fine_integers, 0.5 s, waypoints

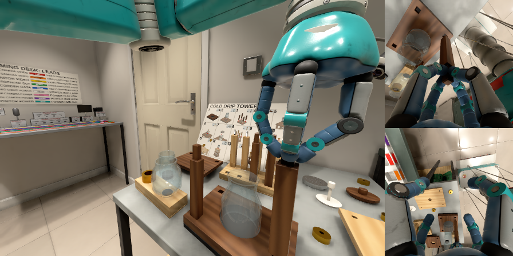R 312 -320 329, 1 1 -100, -57 82 0, 78, tips 0 -46 123, 45 0 123, 0 46 123, -46 0 123. L 332 42 208, -14 7 -99, -13 -99 -5, 5, tips 0 8 123, 11 0 122, 0 -11 123, -8 0 122. Base. Head 35 10. Camera 154 53 258, 81 57 -18, 57 -82 0
31206,-32040,32886,-9433,29882,68,7775,0,-4562,12298,4485,0,12261,0,4553,12306,-4572,0,12275,33159,4169,20780,-30709,1937,2167,478,0,767,12255,1078,0,12191,0,-1051,12287,-769,0,12244,0,0,0,6125,1760

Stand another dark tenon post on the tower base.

31175,-32032,32847,-9436,29887,64,7827,0,-4614,12286,4496,0,12247,0,4587,12308,-4600,0,12276,33104,4160,19948,-30689,1919,2202,0,0,-2319,9570,-2802,0,8270,100,3040,7897,3007,0,8027,15,0,0,6122,1762
